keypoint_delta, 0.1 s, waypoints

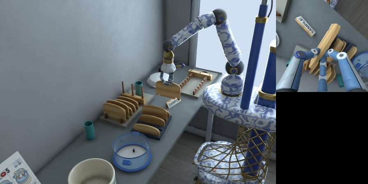R 147 899 1510, -1 100 -1, -46 -1 -89, 5, tips 0 -13 147, 5 7 144, -6 7 144. Base. Camera 1133, -3 54 84, 100 5 0

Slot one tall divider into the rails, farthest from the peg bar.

R532509543503500506498500498t500521488i483487486m516488487 B500499500
